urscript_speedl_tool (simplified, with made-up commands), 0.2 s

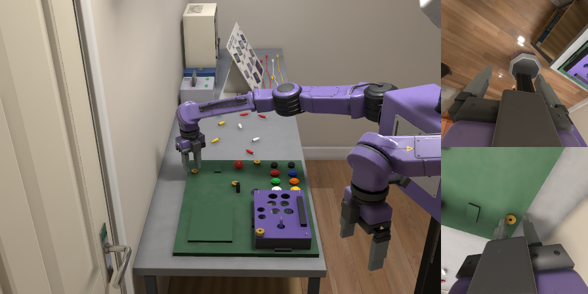R -125 933 1528, 0 100 0, -84 0 -55, 35. L 267 675 780, 0 100 0, -32 0 95, 94. Base. Camera 982, -1 49 87, 100 2 0

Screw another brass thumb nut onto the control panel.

right: speedl(in_tool([0.014, -0.039, 0.047, 0.00, 0.00, 0.04]), a=5)
right: rq_move(160)
left: speedl(in_tool([0.000, 0.000, 0.000, 0.00, 0.00, 0.00]), a=5)
left: rq_move(0)
set_base([0.000, 0.000, 0.00])
